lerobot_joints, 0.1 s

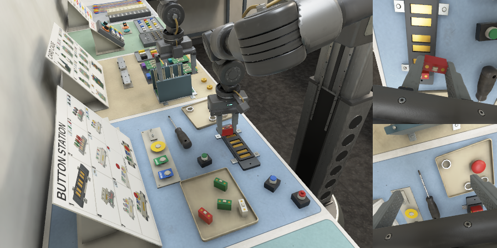R joints 105 24 -126 114 -58 1 -90, 467 -196 171, 0 0 -100, -100 7 0, 110. L joints 82 4 -112 105 -70 -13 87, 400 47 74, 0 0 -100, 97 -24 0, 35. Torso joints 869. Base. Camera 723 616 617, -25 -74 -62, -92 37 -8
{"right_j1.pos": 105.3, "right_j2.pos": 23.7, "right_j3.pos": -125.9, "right_j4.pos": 114.2, "right_j5.pos": -57.7, "right_j6.pos": 1.4, "right_j7.pos": -89.6, "right_grip.pos": 100, "left_j1.pos": 82.1, "left_j2.pos": 4.5, "left_j3.pos": -111.8, "left_j4.pos": 105.5, "left_j5.pos": -70.4, "left_j6.pos": -13.5, "left_j7.pos": 86.6, "left_grip.pos": 32, "t1.pos": 868.8, "forward.pos": 0.0, "left.pos": 0.0, "turn_left.pos": 0.0}

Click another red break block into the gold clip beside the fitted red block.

{"right_j1.pos": 105.5, "right_j2.pos": 23.5, "right_j3.pos": -125.8, "right_j4.pos": 114.1, "right_j5.pos": -57.8, "right_j6.pos": 1.7, "right_j7.pos": -89.6, "right_grip.pos": 100, "left_j1.pos": 81.6, "left_j2.pos": 0.4, "left_j3.pos": -114.5, "left_j4.pos": 106.9, "left_j5.pos": -68.4, "left_j6.pos": -15.1, "left_j7.pos": 100.8, "left_grip.pos": 21, "t1.pos": 866.8, "forward.pos": 0.0, "left.pos": 0.0, "turn_left.pos": 0.0}
